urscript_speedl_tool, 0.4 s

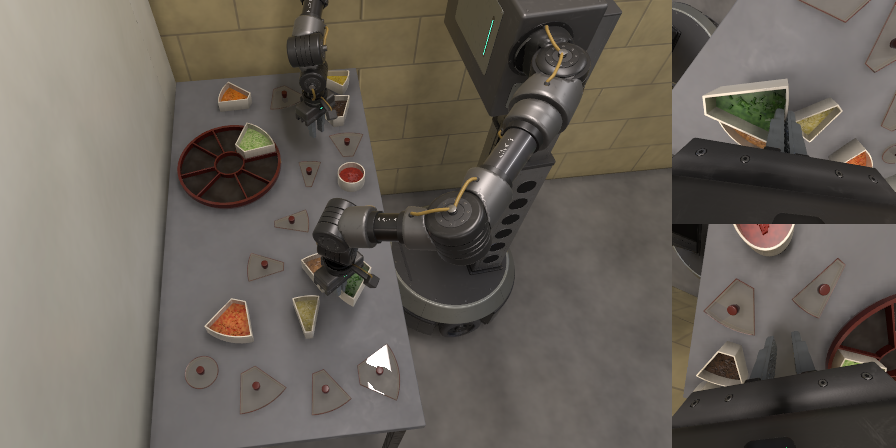R -62 1153 1073, 0 100 0, -69 0 -72, 22. L 2 1142 556, 0 100 0, -74 0 -68, 3. Base. Camera 1257, 0 84 54, 100 0 0

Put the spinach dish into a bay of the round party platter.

speedl(in_tool([0.000, 0.000, 0.000, 0.00, 0.00, 0.00]), a=5) # right
rq_move(203) # right
speedl(in_tool([0.003, 0.017, -0.002, -0.01, 0.00, -1.27]), a=5) # left
rq_move(254) # left
set_base([0.000, 0.000, 0.000])
